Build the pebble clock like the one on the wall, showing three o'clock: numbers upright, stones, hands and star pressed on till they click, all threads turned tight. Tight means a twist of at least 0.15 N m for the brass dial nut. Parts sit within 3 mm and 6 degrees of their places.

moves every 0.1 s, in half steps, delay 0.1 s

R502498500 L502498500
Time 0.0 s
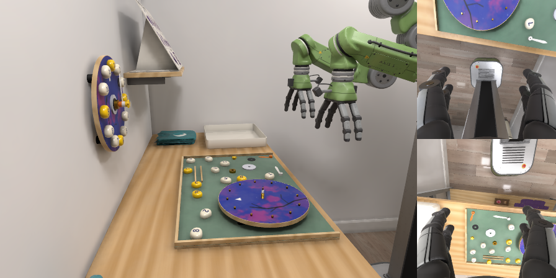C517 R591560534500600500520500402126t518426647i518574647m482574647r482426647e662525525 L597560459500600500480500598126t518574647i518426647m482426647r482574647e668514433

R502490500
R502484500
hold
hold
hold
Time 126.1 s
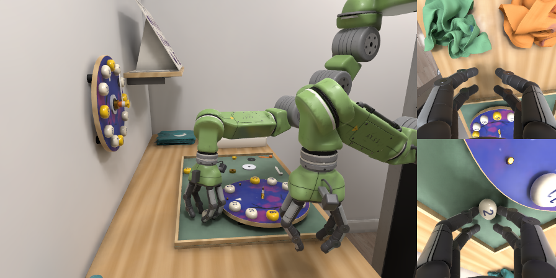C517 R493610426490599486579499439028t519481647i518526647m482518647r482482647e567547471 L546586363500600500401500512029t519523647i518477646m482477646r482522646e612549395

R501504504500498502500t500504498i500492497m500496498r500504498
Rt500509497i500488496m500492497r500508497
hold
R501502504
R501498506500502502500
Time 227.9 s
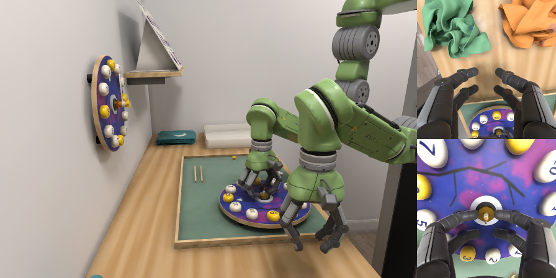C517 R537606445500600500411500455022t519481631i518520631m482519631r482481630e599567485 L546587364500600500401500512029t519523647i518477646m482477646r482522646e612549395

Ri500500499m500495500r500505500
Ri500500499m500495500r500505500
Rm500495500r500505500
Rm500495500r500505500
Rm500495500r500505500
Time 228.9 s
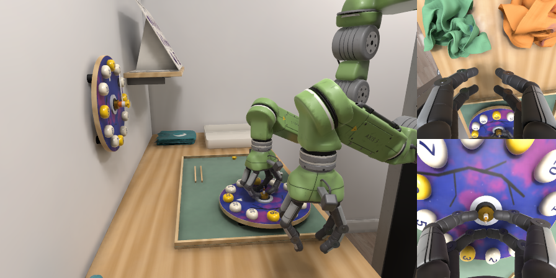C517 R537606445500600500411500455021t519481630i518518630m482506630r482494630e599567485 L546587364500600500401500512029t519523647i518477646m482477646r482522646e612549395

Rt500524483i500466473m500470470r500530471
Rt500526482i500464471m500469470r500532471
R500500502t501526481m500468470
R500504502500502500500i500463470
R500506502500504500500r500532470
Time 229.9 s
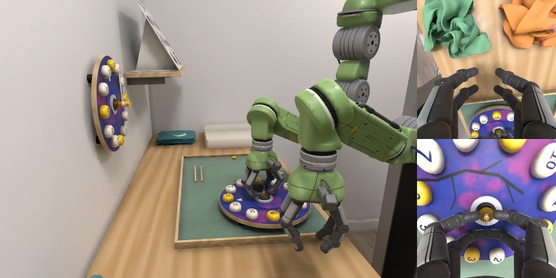C517 R538606445500600499405500468018t518483630i518518630m482505630r482495630e599568485 L546587364500600500401500512029t519523647i518477646m482477646r482522646e612549395

R503506504502522500500
R503506504
hold
hold
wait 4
R503506504502516500500
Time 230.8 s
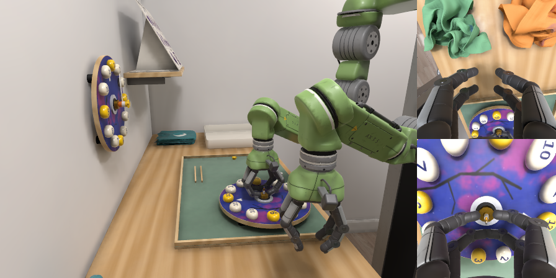C517 R538606445500600499403500476018t518483631i518518631m482505630r482495630e599568485 L546587364500600500401500512029t519523647i518477646m482477646r482522646e612549395

R505506503502530500500
R507506503502536500500
R507506503502534500500
R503506504502522500500
hold
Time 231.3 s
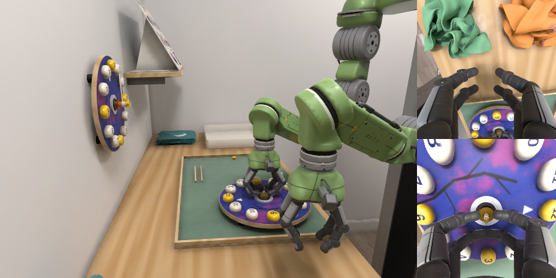C517 R539606445500600499400500499018t518483631i518518631m482505630r482495630e600569486 L546587364500600500401500512029t519523647i518477646m482477646r482522646e612549395

hold
hold
hold
R503506504500520500500t501526480i499464470m500468468r500532469
R507506503500536500500i499464470
R507506503502542500500i499464470
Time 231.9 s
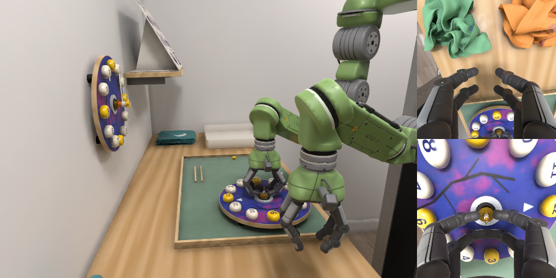C517 R540606445500600499400500506018t518483630i518518631m482505630r482495630e600570486 L546586364500600500401500512029t519523647i518477646m482477646r482522646e612549395

R506506501502540500500i499463470
R504506501502526500500i499463470
Ri498463470
Ri498463470
Ri498463470
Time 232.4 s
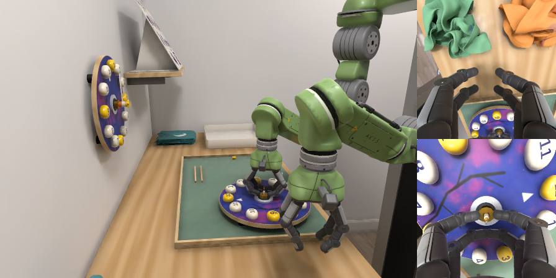C517 R541606445499600499405499530019t518483630i518518631m482505630r482495630e601571486 L546586364500600500401500512029t519523647i518477646m482477646r482522646e612549395

Ri498463470
Ri498463470
Ri498463470
Ri498463470
R501506504502506498500i498463470
R503506504502510498500i498463470
R503506504502514500500i498463470
R502506502502516500500i498463470
R502506502502514498500i498463470
R502506502500510498500i498463470
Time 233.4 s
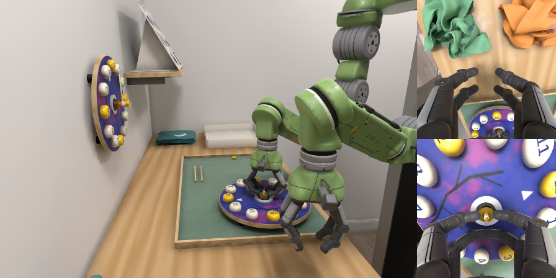C517 R541606445499600500406499535019t518483630i518518631m482505630r482495630e601571486 L546586364500600500401500512029t519523647i518477646m482477646r482522646e612549395

Ri498463470
R500506502502506500500i498463470
Ri498463470
Ri498463470
Ri498463470
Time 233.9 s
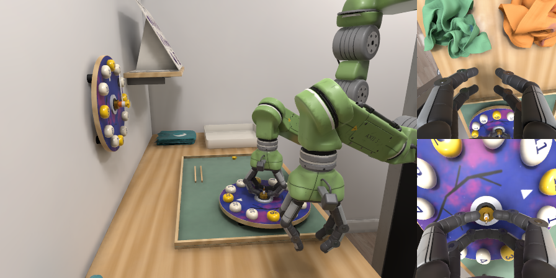C517 R541606445499600499407500537019t518483630i518518631m482505630r482495630e601571486 L546586364500600500401500512029t519523647i518477646m482477646r482522646e612549395

Ri498463470
Ri498463470
Rt501521486i498470479m500473477r500526478
R501504504t500508496i499488495m500489494r500511494
R501504504t500499500i500499500m500499500r500501500
R501504504t500498500i500501500m500501500r500499500
R501502504t500498500i500502500m500501499r500499499
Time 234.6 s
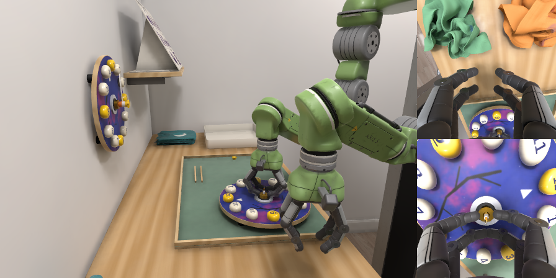C517 R541606445500600500408500539020t517482631i518518631m482506631r482494631e601571486 L546587363500600500401500512029t519523647i518477646m482477646r482522646e612549395

R502498502t500498500i500502500m500501499r500499499
R502494502t501496499i500505499m500506499r500494499
R502488502t501492500i500510499m500515500r500484500
R502482502t501495500i500507500
R502486502t501500500i500502500
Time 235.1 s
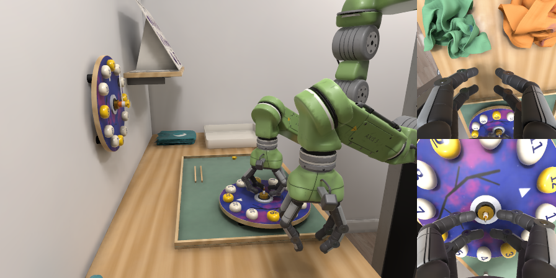C517 R541605445500600500408500540035t518475630i518526631m482516630r482484630e600570486 L546587364500600500401500512029t519523647i518477646m482477646r482522646e612549395

Rt500503500i500498500
Ri500496500
Rm500501500
R501498506500496500500t500505500i500497500m500497500r500502500
R503494526500474500500t500501500i500499500m500499500r500501500
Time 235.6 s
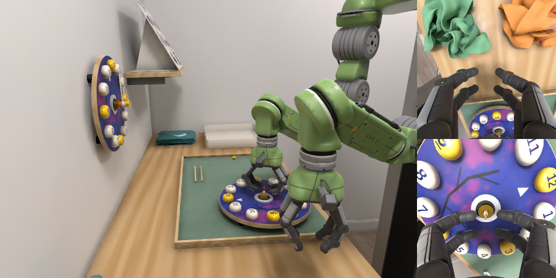C517 R541603445500600500408500539031t518477631i518524631m482523631r482477630e600569486 L546587364500600500401500512029t519523647i518477646m482477646r482522646e612549395

R506490550500448500500t500506497i500490495m500490495r500510496
R509492565500432500500t500501500i500498500m500498500r500502500
R509494572500424500500t500504498i500492497m500492497r500507497
R509496572500420500500t500512495i500482491m500482491r500518491
R508500568502420500500t501500500i500498500m500499500r500502500
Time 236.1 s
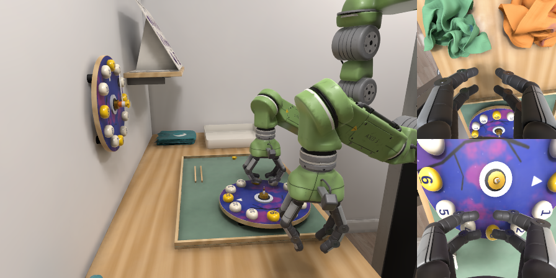C517 R542602460500600499401500484017t518483629i518516628m482515628r482485628e606567492 L546586364500600500401500512029t519523647i518477646m482477646r482522646e612549395

R509502565502420500500t500496503i500506504m500508504r500493504
R511502563500418500500i500511506
R511502563500418500500
R513502563502420500500
R514502560502422500500
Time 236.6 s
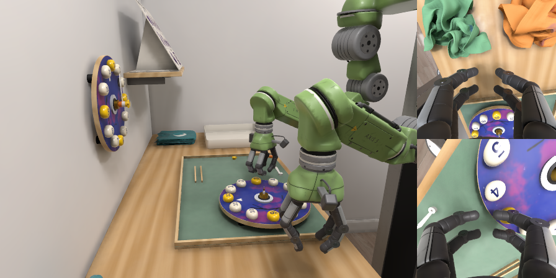C517 R545602478500600499440499420021t518481631i518518630m482518630r482482630e614564499 L546587364500600500401500512029t519523647i518477646m482477646r482522646e612549395

R516502560502420500500
R518502560502420500500
R520502559500420500500
R522504559500418500500
R522504559502420502500
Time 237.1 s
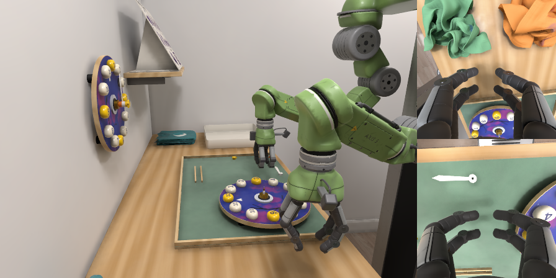C517 R549603494500600499512499401021t518481631i518519630m482519630r482481630e623560502 L546587364500600500401500512029t519523647i518477646m482477646r482522646e612549395

R525504560502420502500
R523502552502430500500
R514502530502460500500
Re502508500
R502500500
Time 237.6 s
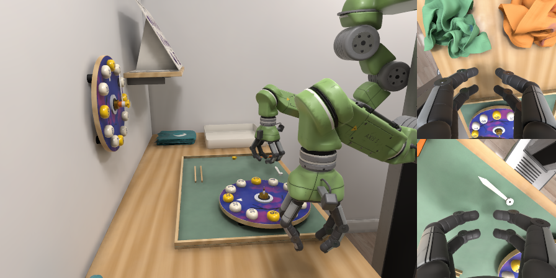C517 R554604506500600500563500423021t518481631i518519630m482519630r482481630e629557503 L546587364500600500401500512029t519523647i518477646m482477646r482522646e612549395

R502498500500500500500
hold
R506500507500492500500
R502498502500500500500
R499498496
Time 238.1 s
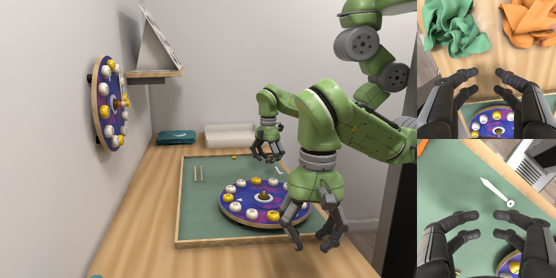C517 R554604507500600500565500424021t518481631i518519630m482519630r482481630e630557503 L546586364500600500401500512029t519523647i518477646m482477646r482522646e612549395

hold
hold
hold
hold
Re500506500
hold
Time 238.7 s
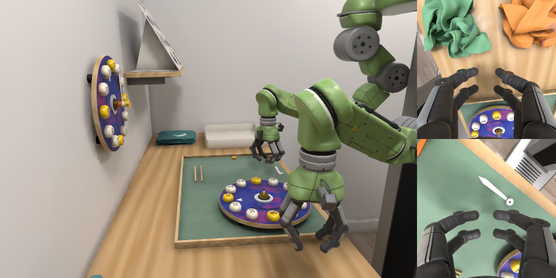C517 R554604506500600500563500423021t518481631i518519630m482519630r482481630e629558503 L546586364500600500401500512029t519523647i518477646m482477646r482522646e612549395

hold
hold
R509500514500482500500
R502498500500500500500
hold
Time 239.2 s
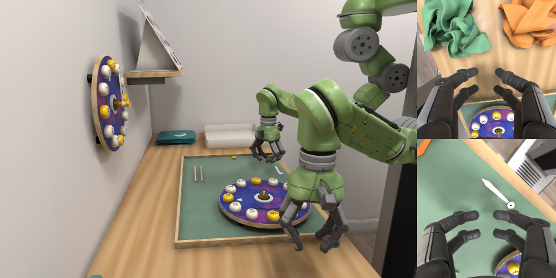C517 R555604508500600500568500426021t518481631i518519630m482519630r482481630e630558502 L546587364500600500401500512029t519523647i518477646m482477646r482522646e612549395

hold
R502500502
R502500502
hold
Re498506500
hold
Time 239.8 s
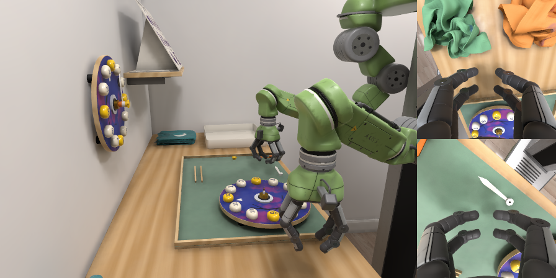C517 R554604506500600500563500423021t518481631i518519630m482519630r482481630e629558503 L546587364500600500401500512029t519523647i518477646m482477646r482522646e612549395

hold
hold
R507500515500482500500
R502500500500500500500
hold
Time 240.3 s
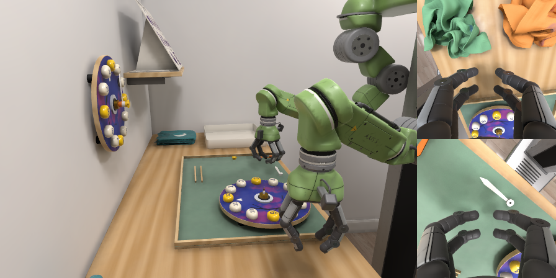C517 R554604507500600500568500426021t518481631i518519630m482519630r482481630e629558503 L546587364500600500401500512029t519523647i518477646m482477646r482522646e612549395

R499498496
hold
hold
hold
R500500500 B499500500
R494500499 B497500500
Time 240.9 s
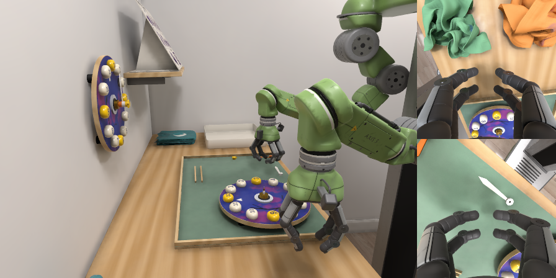C517 R554604506500600500563500423021t518481631i518519630m482519630r482481630e629559503 L546587364500600500401500512029t519523647i518477646m482477646r482522646e612549395

R490498500 B494500500
R486498501 B491500500
R482498500 B488500500
R477498499 B487500500
R475498499 B486500500
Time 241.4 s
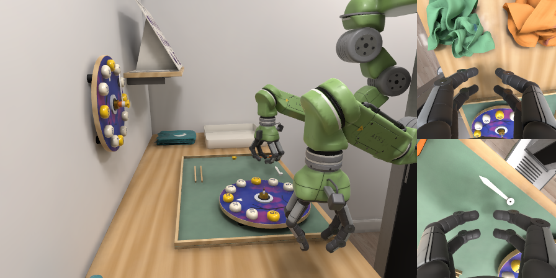C517 R554604506500600500563500423021t518481631i518519630m482519630r482481630e629559503 L550587364500600500401500512029t519523647i518477646m482477646r482522646e617549395

R473500499 B486500500
R473500499 B487500500
R477500499 B488500500
R481500498 B490500500
R485498499 B492500500
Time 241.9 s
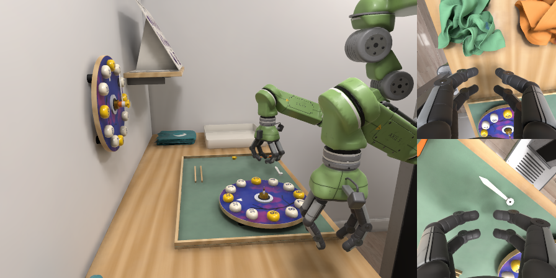C517 R554604506501600500563500423021t518481631i518519630m482519630r482481630e628559504 L558587364500600500401500512029t519523647i518477646m482477646r482522646e624549395

R492498500 B495500500
hold
hold
hold
R510498518500474500500
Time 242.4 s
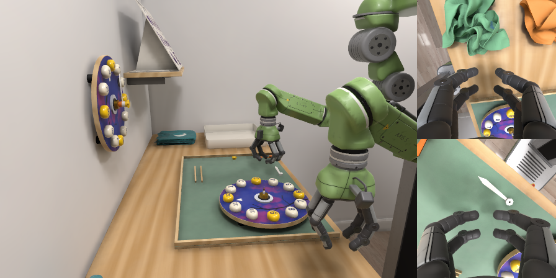C517 R554604506500600500563500423021t518481631i518519630m482519630r482481630e629559504 L560586365500600500401500512029t519523647i518477646m482477646r482522646e625549396

R520496539500446500500
R530496557500424500500e523492503
R537502572500406500500e525502503
R539506580500398500500e523506501
R539508582500398500500e518504500
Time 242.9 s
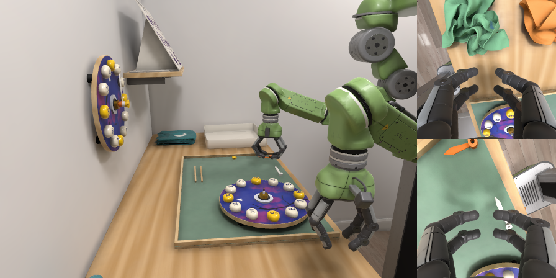C517 R559603518500600500595500467021t518481631i518519630m482519630r482481630e633558505 L559586364500600500401500512029t519523647i518477646m482477646r482522646e625549396

R540508586502396500500e513504502
R540512584502400500500e506502501
R531512573502416500500e501502504
R524512556502436500500e497500505
R514514530502464500500e498502502
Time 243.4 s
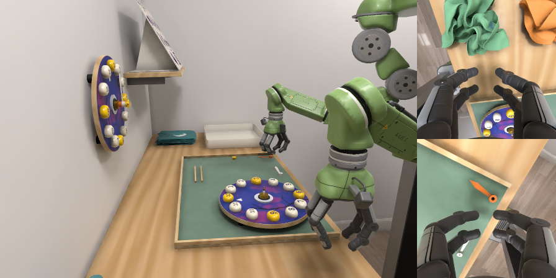C517 R569606540500600500584500555021t518481631i518519630m482519630r482481630e636559505 L559586365500600500401500512029t519523647i518477646m482477646r482522646e625549396

R504512509e500504500
R502508500500498500500e500504500
Re500502500
R502500500
hold
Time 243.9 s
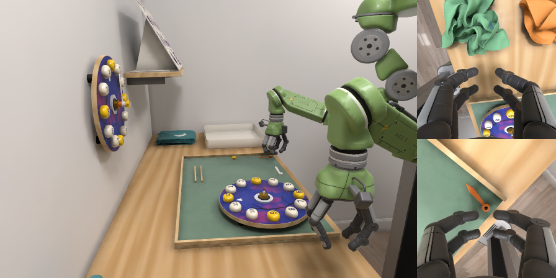C517 R571609544500600500574500568021t518481631i518519630m482519630r482481630e636559505 L559586365500600500401500512029t519523647i518477646m482477646r482522646e625549396

hold
R500514500
R500530500
R502530500
R502522500
R502514500
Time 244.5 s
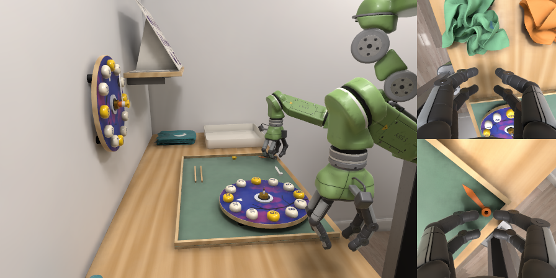C517 R571615544500600500574500568021t518481631i518519630m482519630r482481630e636561505 L559587365500600500401500512029t519523647i518477646m482477646r482522646e625549396

R502508500
hold
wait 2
Rt500506500i500496500m500495500r500504500
hold
Ri500496500r500504500
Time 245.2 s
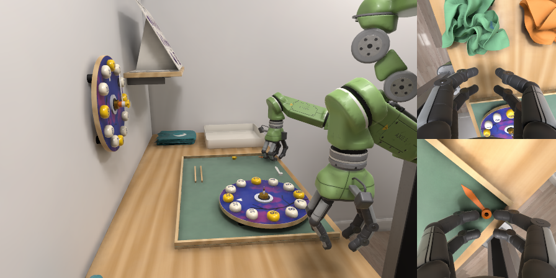C517 R571616544500600500574500568020t518482630i518518630m482518630r482482630e636562505 L559587364500600500401500512029t519523647i518477646m482477646r482522646e625549396

Rt500503500i500496500m500495500r500504500
Rt500497500i500500501m500495500r500504500
Ri500501500r500504500
Rt500500499i500498499m500499499r500501499
Rt500504499i500494498m500497498r500503498
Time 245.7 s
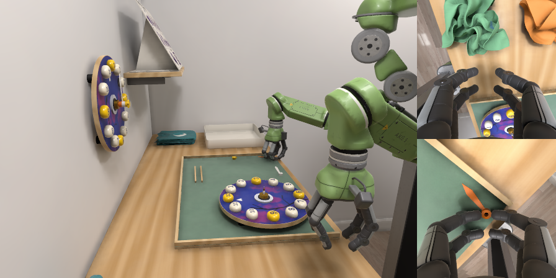C517 R571616544500600500574500568015t518484630i518515630m482510630r482488630e636562505 L559587365500600500401500512029t519523647i518477646m482477646r482522646e625549396

Rt500506498i500492497m500495496r500505497
Rm500495497
Rr500504499
Rt500505499i500493498m500498500
Rm500498500
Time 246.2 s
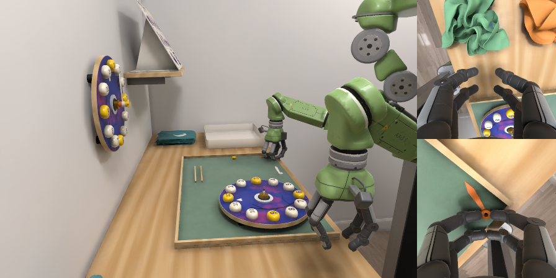C517 R571616544500600500574500568011t518487629i518513629m482506627r482492628e636562505 L559587365500600500401500512029t519523647i518477646m482477646r482522646e625549396

Rt500505498
hold
R500494492500502500500
R495480476500508500500
R489470457500514500500
R484474440500520500500
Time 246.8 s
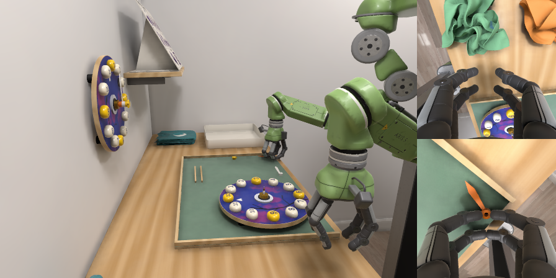C517 R570614541500600500575500566010t518487630i518513630m482506628r482493628e637562505 L559586365500600500401500512029t519523647i518477646m482477646r482522646e625549396

R479480429500522500500
R479484427498522500500
R479486429498524500500
R479486427498524500500
R479484427500522500500
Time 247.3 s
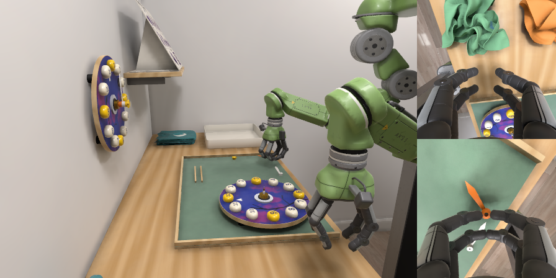C517 R564609523500600500587500549010t518487630i518513630m482506628r482493628e637562504 L559587364500600500401500512029t519523647i518477646m482477646r482522646e625549396

R479484427500522500500
R479486429498524500500
R479486429498524500500
R479486429498522500500
R479484429498522500500
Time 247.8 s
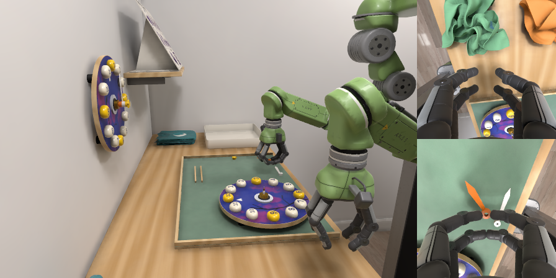C517 R558605502500600501596499528010t518487630i518513630m482506628r482493628e632562503 L559586364500600500401500512029t519523647i518477646m482477646r482522646e625549396

R479484429498524500500
R479486429498524500500
R479486429498522500500e468490482
R478486431498522502500e467486480
R478486431498522502500e465488479
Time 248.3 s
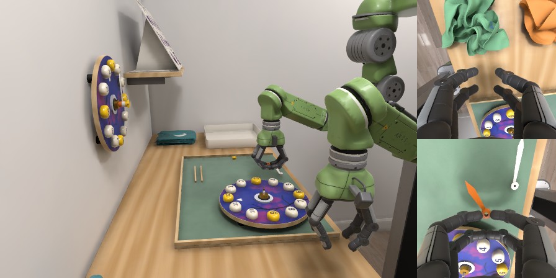C517 R552601482501600500600499506010t518487630i518513630m482506628r482493628e623561500 L559587364500600500401500512029t519523647i518477646m482477646r482522646e625549396

R479486429498524500500e462490475
R479484429498524500500e461488471
R480486431498522500500e463486469
R480486431498522500500e463484467
R480486431500524500500
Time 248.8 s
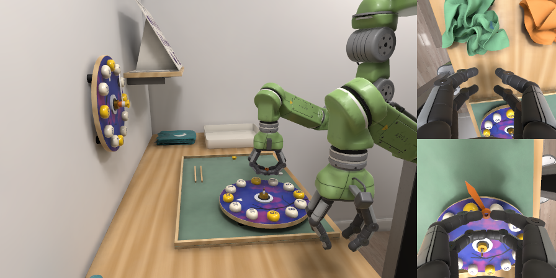C517 R545598463500600500599500484010t518487630i518513630m482506628r482493628e613557492 L559587364500600500401500512029t519523647i518477646m482477646r482522646e625549396

R480486431500524502500
R478488431498522502500
R480488433498522500500
R481490439498522500500
R487498456498516502500
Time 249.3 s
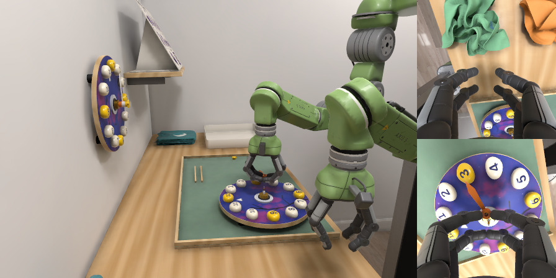C517 R539595443501600501593500463010t518487630i518513630m482506628r482493628e602553481 L559587364500600500401500512029t519523647i518477646m482477646r482522646e625549396

R496508480
R502512498
R501508504
R501502504
hold
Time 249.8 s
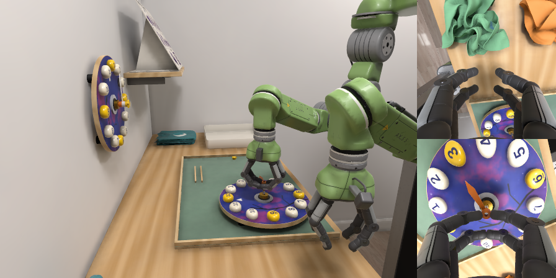C517 R537596437500600500590500456010t518487630i518513630m482506628r482493628e599554478 L559587364500600500401500512029t519523647i518477646m482477646r482522646e625549396

R502500502i500492496
hold
hold
hold
R502508502500502500500
R502518500
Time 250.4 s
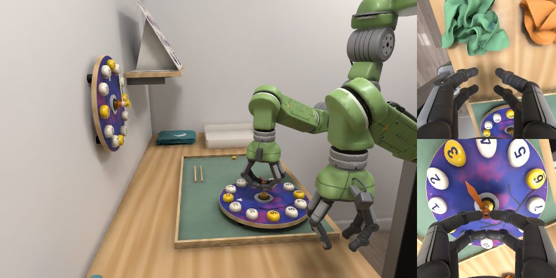C517 R537597437500600500590500456010t518487630i518513630m482506628r482493628e600554478 L559587364500600500401500512029t519523647i518477646m482477646r482522646e625549396

R502520500
R502520500
R502516502
R502514502
R502510502
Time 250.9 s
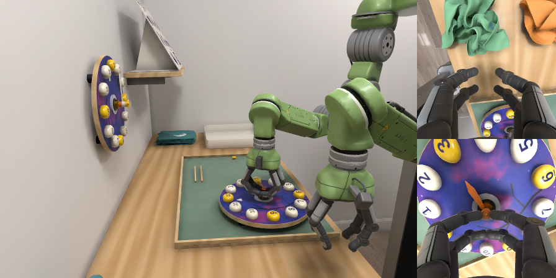C517 R537603436500600500590500456010t518487630i518513630m482506628r482493628e600557478 L559587364500600500401500512029t519523647i518477646m482477646r482522646e625549396

R502506502
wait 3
Rt500502499i500496498m500499499r500501499
Rt500501500i500499500m500499500r500501500
Rt500499500i500501500m500501500r500499500
Rt500498500i500502500m500502500r500498500
Rt500498500i500502500m500503500r500497500
Rt500497500i500503500m500503500r500497500
Rt500494500i500506500m500510501r500491501
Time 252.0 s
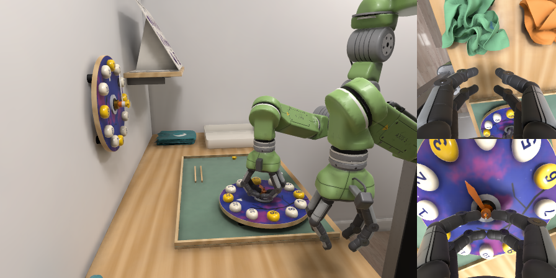C517 R537604436500600500590500456015t518484630i518516631m482508628r482490628e600557478 L559587364500600500401500512029t519523647i518477646m482477646r482522646e625549396

Rt500496500i500504500m500510502r500491502
Rm500509502
Rr500496501
hold
hold
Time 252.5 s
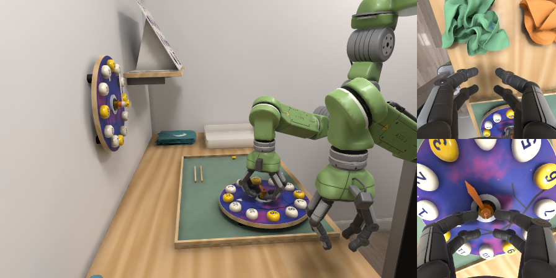C517 R537604436500600500590500456024t518480630i518520631m482519630r482481630e600557478 L559587364500600500401500512029t519523647i518477646m482477646r482522646e625549396

R502494502
R502486502
R500486502
hold
hold
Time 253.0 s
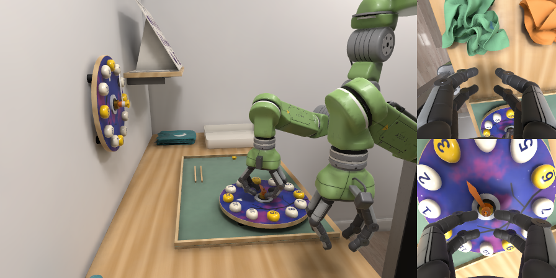C517 R537602436500600500590500456024t518480630i518520631m482520630r482480630e600557478 L559587364500600500401500512029t519523647i518477646m482477646r482522646e625549396

R502498502
hold
R503496504t500506500i500495500m500495500r500505500
R503494504
Rt500505500i500495500
Rt500503500i500495500m500495500r500505500
Rt500502500i500495500m500495500r500505500
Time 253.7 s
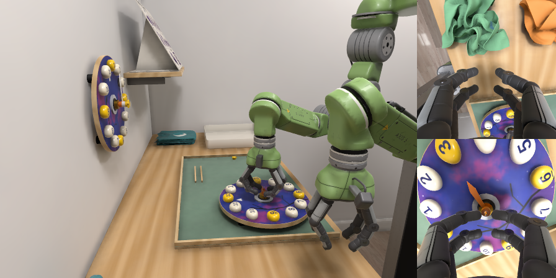C517 R537601436500600500590500456014t518485631i518515631m482515630r482485630e600556478 L559587364500600500401500512029t519523647i518477646m482477646r482522646e625549396

Rt500503500i500495500
R500500502t500503500m500497500r500503500
R500504502t500501499i500497498m500497499r500503499
R504514501t500506496i500489494m500489494r500511494
R507524505t500501499i500497499m500498499r500502499
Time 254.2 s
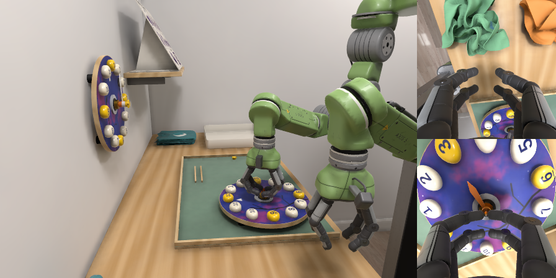C517 R537602436500600500590500456004t518489630i518510630m482510630r482490630e600556478 L559587364500600500401500512029t519523647i518477646m482477646r482522646e625549396

R509530506t500504499i500492497m500494497r500506497
R510534508t500507498i500488495m500490494r500510494
R508534509t500510497i500484492m500485490r500515490
R510534508t500512496i500481490m500483488r500517488
R510534508t500512495i500481490m500482487r500518487
